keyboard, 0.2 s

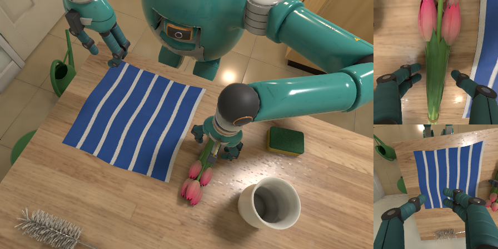R -142 414 337, 0 100 0, 91 0 -41, 32, tips 0 -27 145, 12 22 146, -12 22 146. L 120 587 194, 0 100 0, -90 1 44, 59, tips 0 39 145, 12 -36 147, -12 -36 147. Base. Camera 614, 8 92 40, 100 -8 0

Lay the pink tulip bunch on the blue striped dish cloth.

R> x18 thumb 0 14 -6 index 0 -12 -4 middle 0 -12 -4 L> f3 s1 z4 thumb 0 6 1 index 0 -7 1 middle 0 -7 1
